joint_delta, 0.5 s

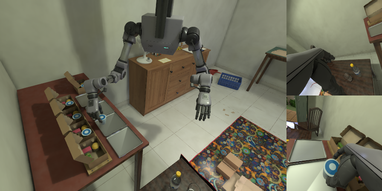R joints 20 11 90 33 -74 -8, 586 -256 894, -3 28 -96, 97 25 4, 32, tips 14 13 124, 23 76 125, 5 44 67, -12 41 60, -27 39 54. L joints -16 28 133 13 -67 20, 419 340 956, 18 0 -98, -98 0 -18, 96, tips 15 12 123, 26 -105 124, 5 -106 125, -16 -106 122, -40 -102 103. Torso joints 503. Base. Camera 1175 147 1583, -79 -18 -59, -25 97 5

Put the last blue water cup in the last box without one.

R495544521542487511485t501507499i499495499m500500500r500500500l500500500 L500499500499499499500 B500500500
